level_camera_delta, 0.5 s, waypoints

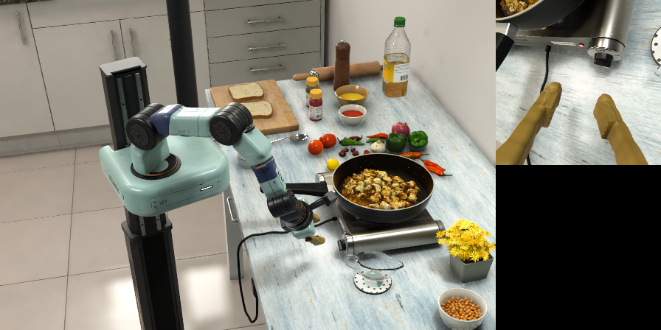R 115 1071 1340, 36 76 54, 14 52 -84, 39. Camera 1173, -2 55 84, 100 4 0

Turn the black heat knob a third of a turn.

done
